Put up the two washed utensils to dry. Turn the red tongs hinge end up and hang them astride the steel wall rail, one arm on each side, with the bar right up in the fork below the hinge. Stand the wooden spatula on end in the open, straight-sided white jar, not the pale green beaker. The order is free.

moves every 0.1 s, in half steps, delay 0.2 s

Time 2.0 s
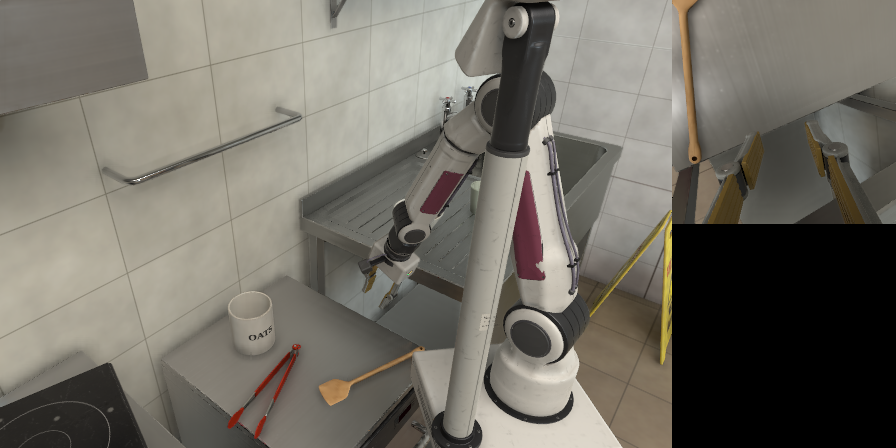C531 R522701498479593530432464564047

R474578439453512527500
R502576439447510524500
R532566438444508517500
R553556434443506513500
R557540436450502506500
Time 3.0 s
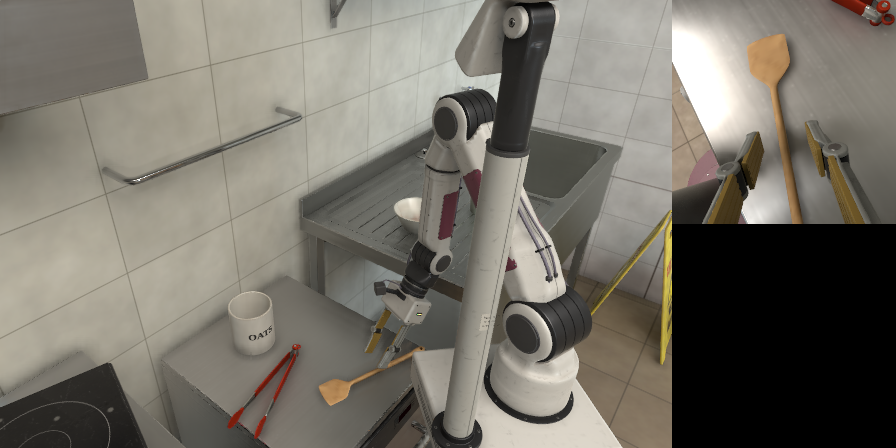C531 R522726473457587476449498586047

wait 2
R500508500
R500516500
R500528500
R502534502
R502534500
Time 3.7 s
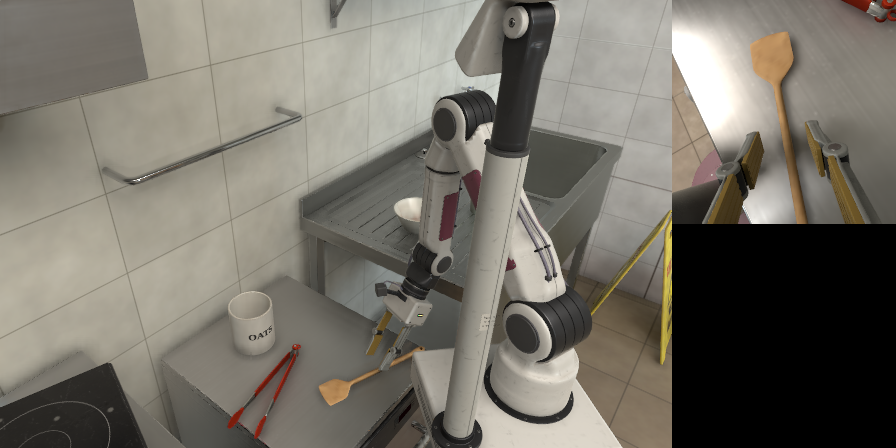C531 R523728472457587475449500586047

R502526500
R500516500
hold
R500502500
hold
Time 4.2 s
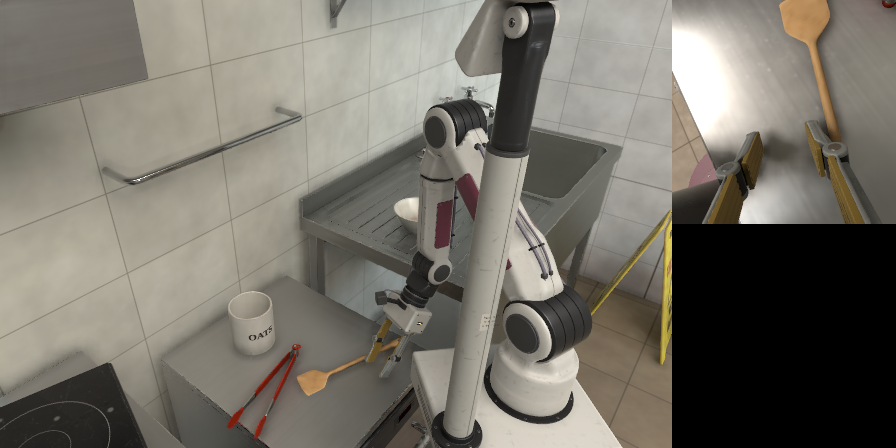C531 R523734472457587474449500586047

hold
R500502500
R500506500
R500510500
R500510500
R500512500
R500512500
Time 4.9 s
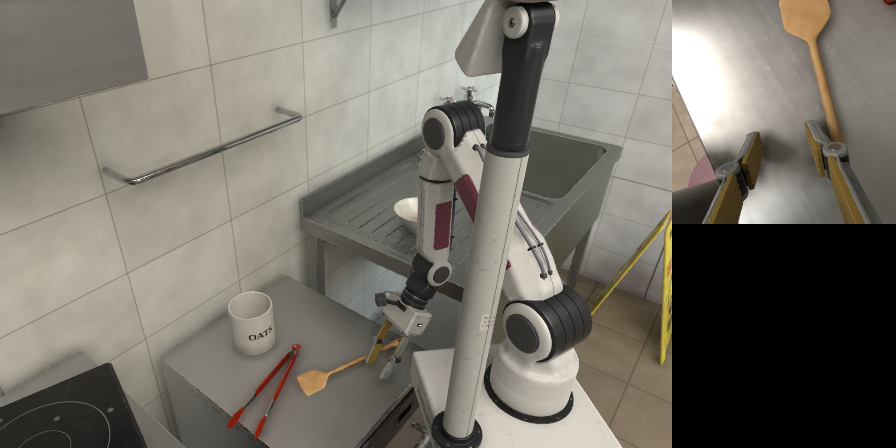C531 R523735472457587475449500586047

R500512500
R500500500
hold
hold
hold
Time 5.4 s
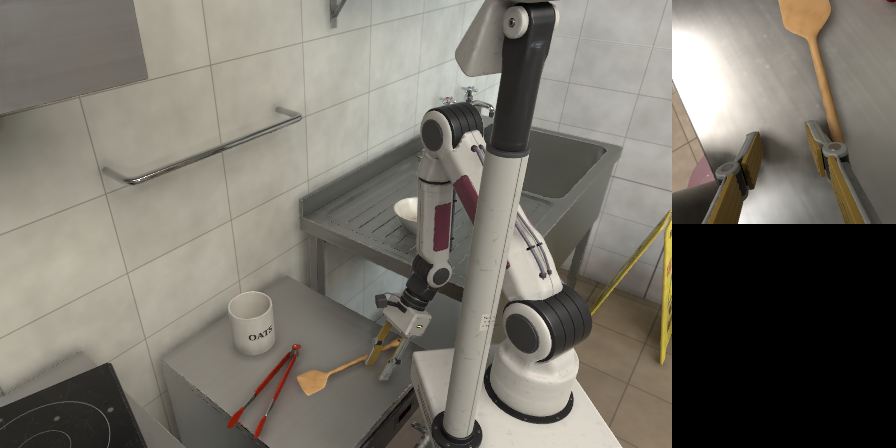C531 R523736472457587474449500586047

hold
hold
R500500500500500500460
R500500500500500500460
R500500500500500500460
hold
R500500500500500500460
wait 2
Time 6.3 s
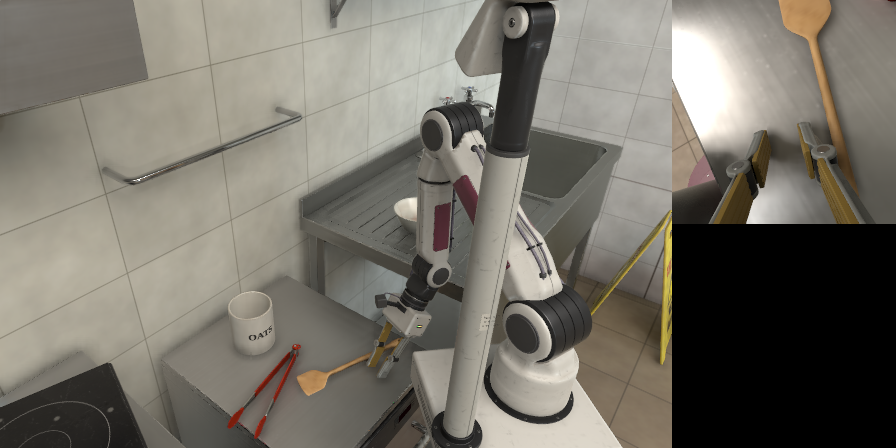C531 R523736472457587475449500586018

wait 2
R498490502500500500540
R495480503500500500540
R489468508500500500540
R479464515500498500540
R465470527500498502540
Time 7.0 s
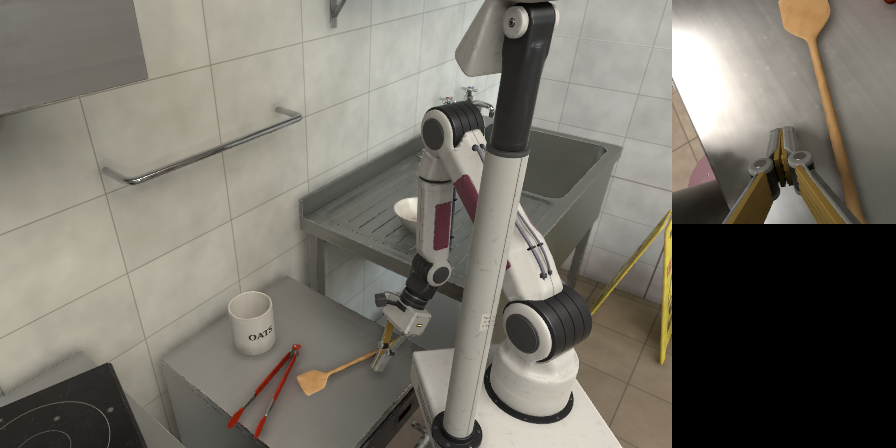C531 R523735472457587474449500586000

R452482535500498502517
R452502535
R456516531
R472528522
R484532514
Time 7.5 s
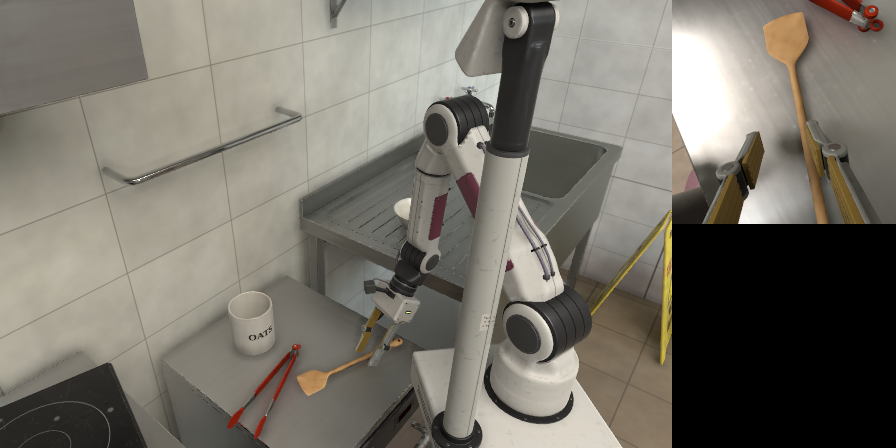C531 R515729478457586474448500585046

R493528505
R498520502
hold
hold
hold
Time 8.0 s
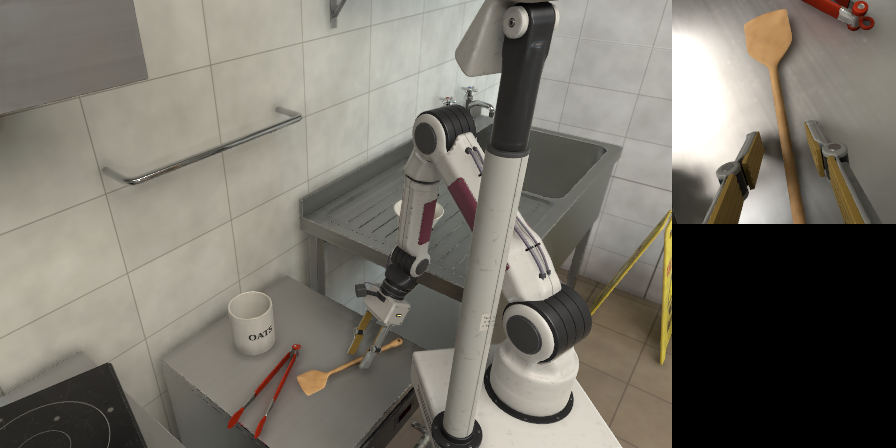C531 R511735481457586474448500585046

R500500500500500500460
R500500500500500500460
R500500500500500500460
hold
R500500500500500500463
hold
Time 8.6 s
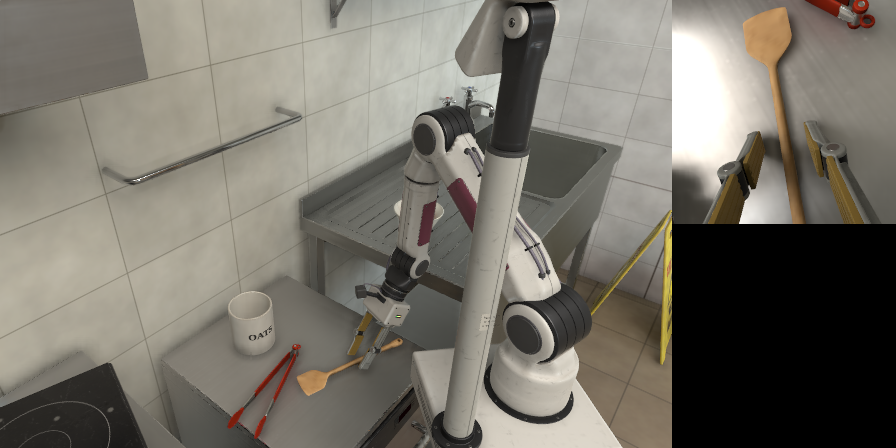C531 R511735481457586474448500585037

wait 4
R500492500
R500482502
R498462502506498501500
R495444503512494502500
R493426505524488502500
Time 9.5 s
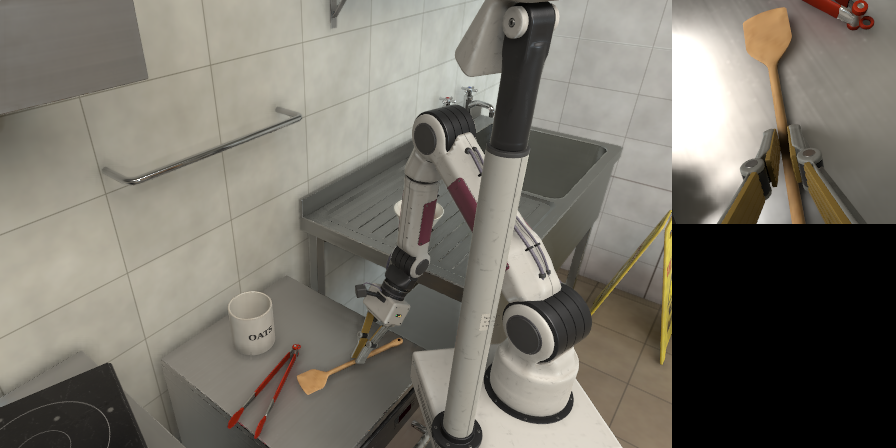C531 R511735481457586474448500585011

R490416509534482504500
R485412516546476502500
R482414523553472501500
R478418535557472497500
R474424548558474493500
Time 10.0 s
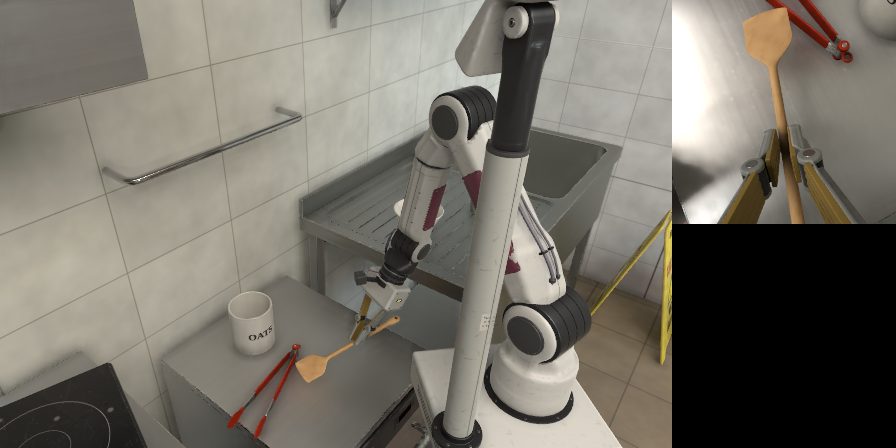C531 R510719482457589487440483578011

R468430560559476489500
R463436567555478487500
R469452554542484489500
R478468537528490492500
R486480522515496496500
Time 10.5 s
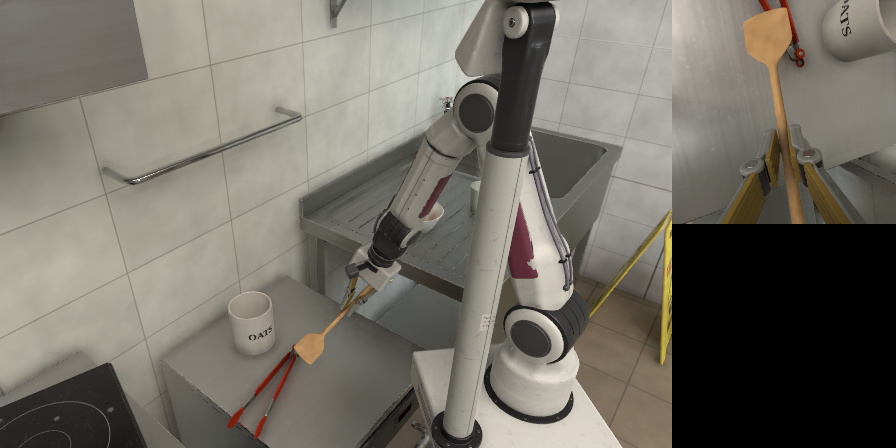C531 R504704493462591517425459552011

R487484518511496498500
R487486516511498498500
R490488514509496497500
R492488513509498497500
R492488513509496497500
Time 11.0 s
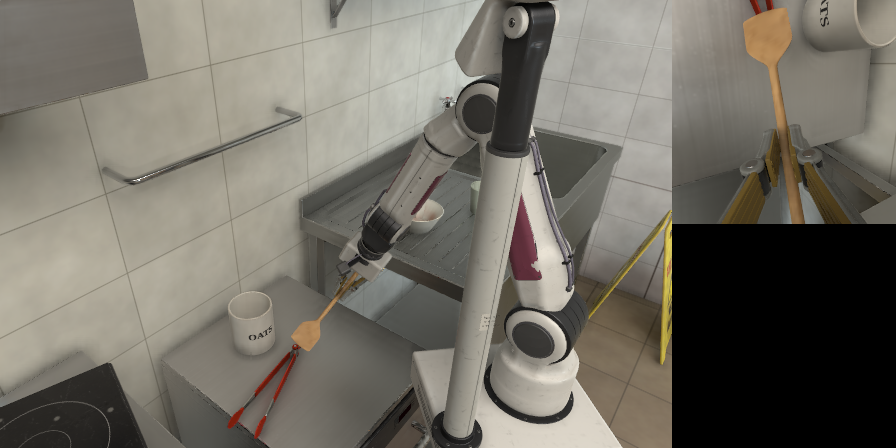C531 R500699499465589529421455542011

R490488513509496495500
R490490514509496495500
R490490514507498495500
R491488515507498495500
R491488515509496497500
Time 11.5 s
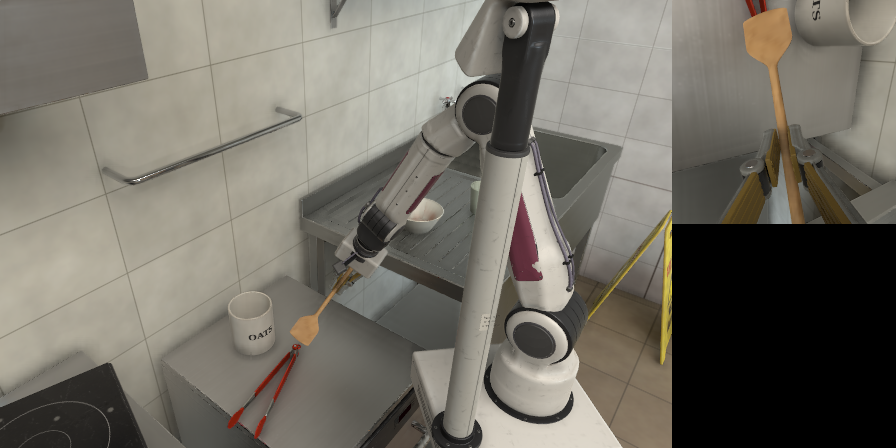C531 R498696501466588534419454537011

R476474533520490491500
R458454558535484484500
R439436575547478473500
R432426580552476468500
R426420569550474466500
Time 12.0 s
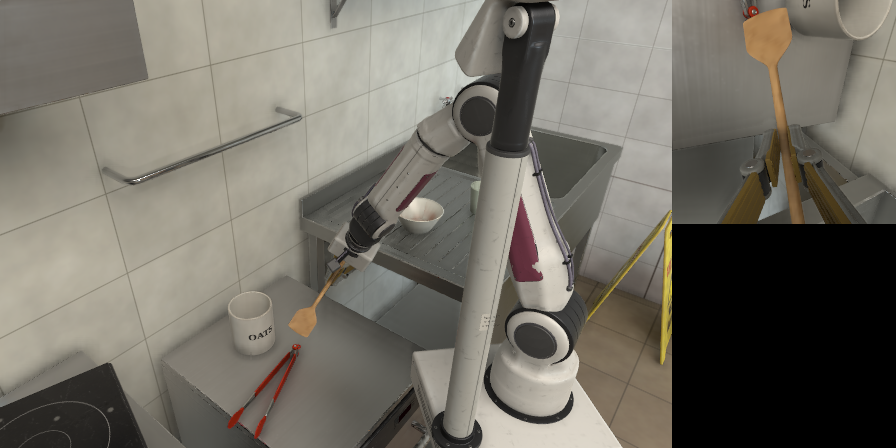C531 R494692507469585542415455527011

R422414556546476467500
R415410535541478470500
R410408516539480474500
R404416492532478477500
R397424473528478480500
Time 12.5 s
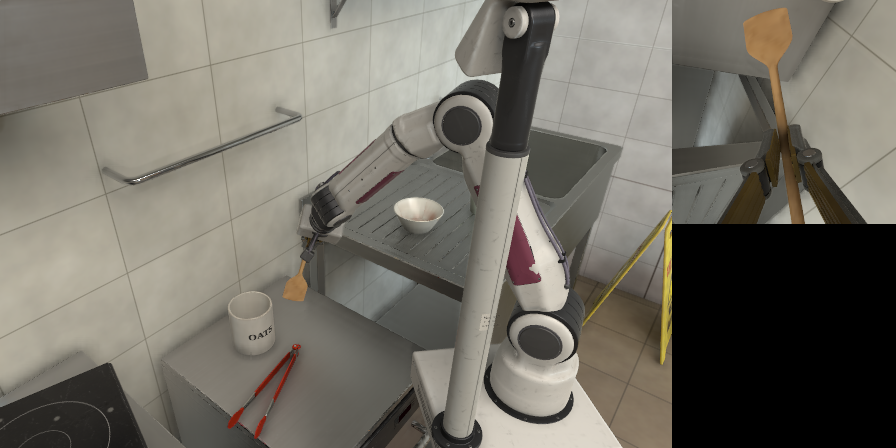C531 R479675521479573565404474498011

R394444452523476482500
R395464436517474483500
R401486425512470486500
R409502422508470487500
R430512432504474490500
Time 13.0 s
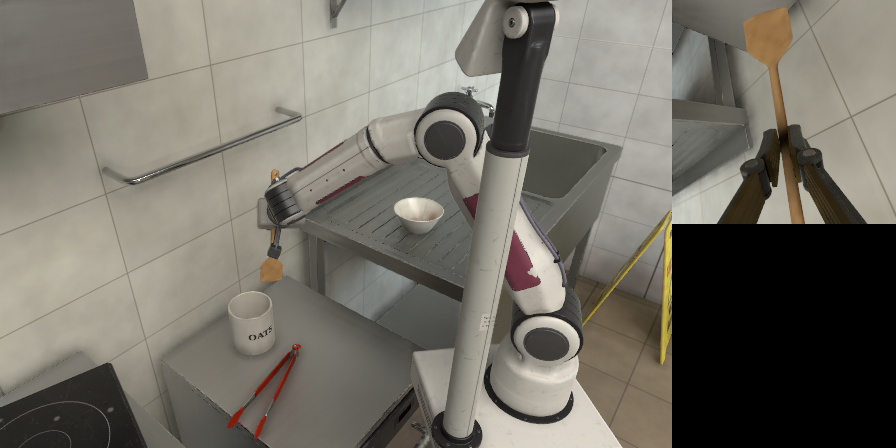C531 R459661517478563574402490480011

R450514447501480492500
R473510469
R486506484500494498500
hold
hold
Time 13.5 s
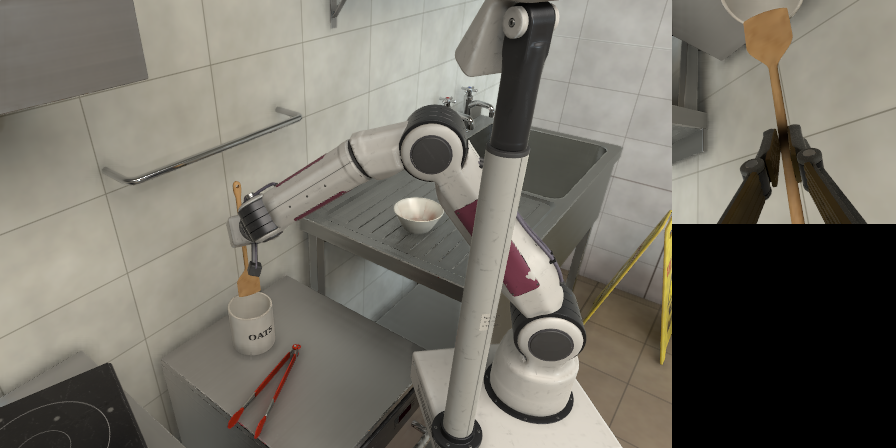C531 R443662502470562573408500462011

hold
R500512502
R497526504
R497550506500500498500
R495570507
